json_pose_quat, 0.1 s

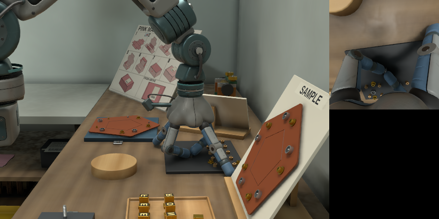R 523 -201 -1, 1 0 -100, 97 23 1, 6, tips 0 -12 128, 124 0 138, 0 13 128, -124 0 139. Base. Camera 81 -976 358, 42 87 -26, 90 -44 0
{"arm": {"position": [0.523, -0.201, -0.001], "rotation": [0.003, 0.622, 0.783, 0.001], "gripper": 0.006, "thumb": [0.000, -0.012, 0.128], "index": [0.124, 0.000, 0.138], "middle": [0.000, 0.013, 0.128], "ring": [-0.124, 0.000, 0.139]}, "base": [0.000, 0.000, 0.000]}

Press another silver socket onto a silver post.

{"arm": {"position": [0.523, -0.201, -0.002], "gripper": 0.005, "thumb": [0.000, -0.012, 0.126], "index": [0.122, 0.000, 0.140], "middle": [0.000, 0.012, 0.127], "ring": [-0.122, 0.000, 0.140]}}
